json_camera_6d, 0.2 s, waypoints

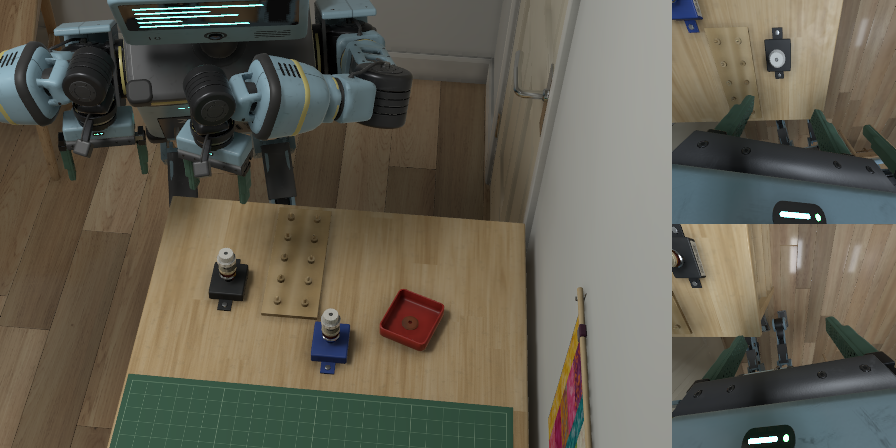R -387 -94 1905, -1 65 76, -99 9 -9, 110. L -193 -60 1853, -1 65 76, -94 -27 22, 80. Base. Camera 1560, 1 -65 -76
{"right": {"position": [-0.387, -0.094, 1.905], "rotation": [0.130, 0.751, -0.647, -0.991, 0.094, -0.091], "gripper": 0.110}, "left": {"position": [-0.193, -0.060, 1.853], "rotation": [-0.349, 0.711, -0.610, -0.937, -0.270, 0.222], "gripper": 0.080}, "base": [0.000, 0.000, 0.000]}

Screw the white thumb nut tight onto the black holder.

{"right": {"position": [-0.387, -0.094, 1.905], "rotation": [0.130, 0.751, -0.647, -0.991, 0.094, -0.091], "gripper": 0.110}, "left": {"position": [-0.195, -0.065, 1.855], "rotation": [-0.343, 0.714, -0.611, -0.939, -0.265, 0.217], "gripper": 0.080}, "base": [0.000, 0.000, 0.000]}
